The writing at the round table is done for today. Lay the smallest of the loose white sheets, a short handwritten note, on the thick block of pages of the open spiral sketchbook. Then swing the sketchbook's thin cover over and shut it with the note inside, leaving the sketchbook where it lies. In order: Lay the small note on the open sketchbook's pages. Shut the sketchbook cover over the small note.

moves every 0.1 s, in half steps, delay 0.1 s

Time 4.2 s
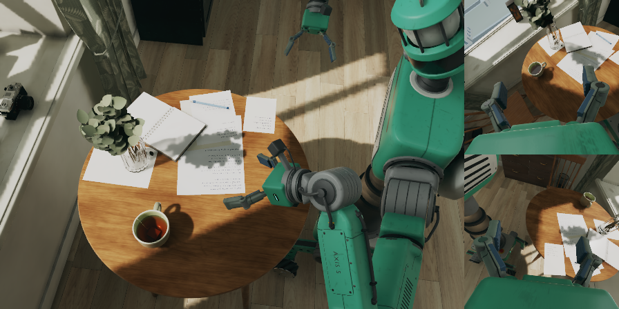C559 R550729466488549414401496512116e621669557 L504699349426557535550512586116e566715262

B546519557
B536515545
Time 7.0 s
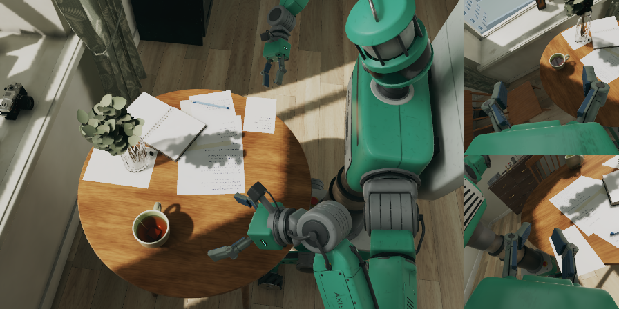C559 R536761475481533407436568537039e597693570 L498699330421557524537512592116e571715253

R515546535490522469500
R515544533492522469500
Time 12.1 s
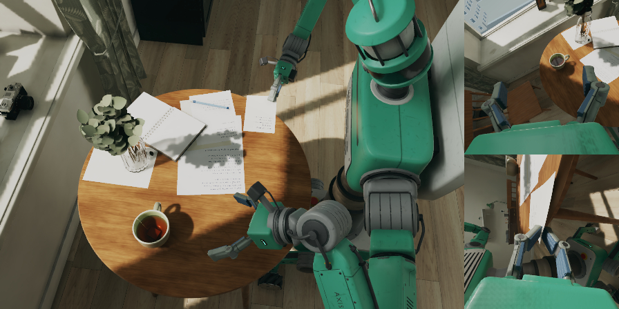C559 R538789484459531414513595528002e602714575 L498699330421557524537512592116e571715254

R501422496484500508500
R499414494482500509500
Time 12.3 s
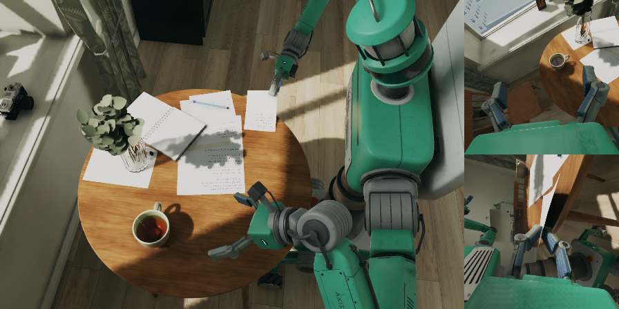C559 R538782483458525413511597523002e606713575 L498699330421557524537512592116e571715254

R498406492482500509500
R498400490484500508500e537482499
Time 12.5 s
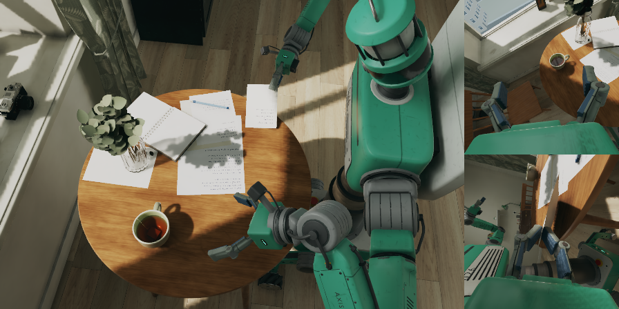C559 R537773482457518412508598516002e610711575 L498699330421557524537512592116e571715254

R493402487485500508500e529482499
R473420482494500508500
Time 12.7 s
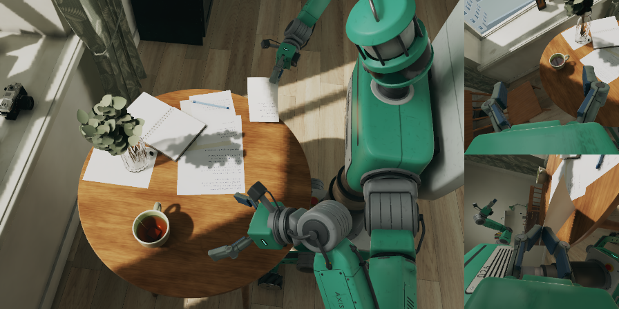C559 R536763481457513411505599512002e613709575 L498699330421557524537512592116e571715253

R449442478503502505500
R425468472515504502500
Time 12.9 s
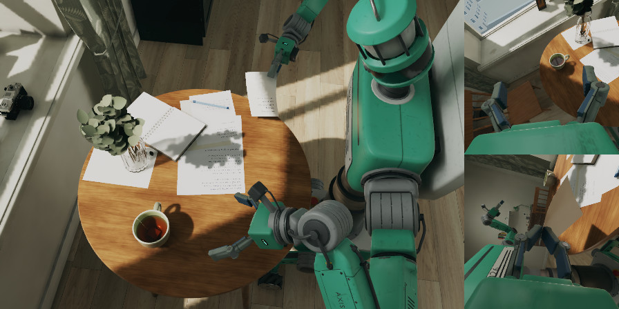C559 R532756479456513411503599512002e610707575 L498699330421557524537512592116e571715253

R409482465521506503500
R401492461522508505500
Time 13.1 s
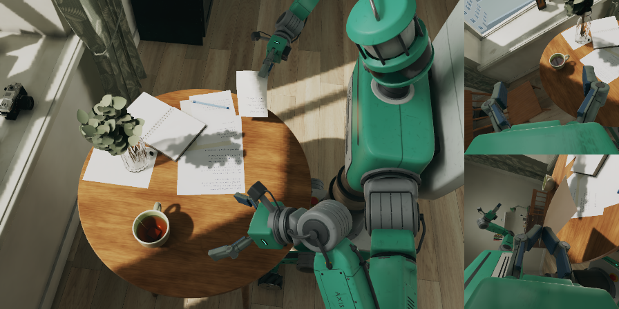C559 R520754474454520413503598521002e601703573 L498699330421557524537512592116e571715254

R399494460518510506500
R401496461512512507500
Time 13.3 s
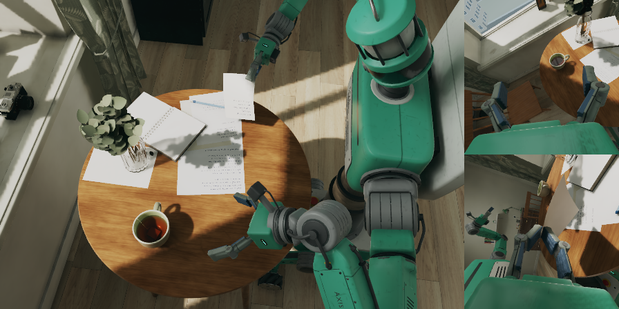C559 R512754471452524415502597526002e590702571 L498699330421557524537512592116e571715253

R404498462506512509500
R421502473502512508500
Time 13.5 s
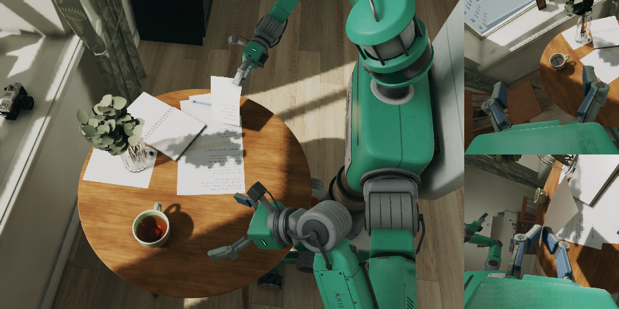C559 R502754467449525418500596529002e582707569 L498699330421557524537512592116e571715253

R441502480497512505500
R455502487497510505500
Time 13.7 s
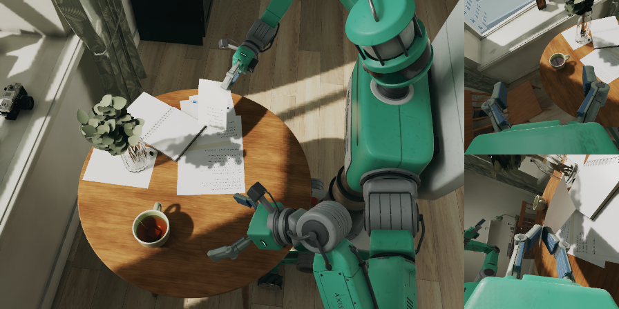C559 R495754464445523420500596528002e578716568 L498699329422557524537512592116e571715253

R458502488497510505500
R453504485495510503500
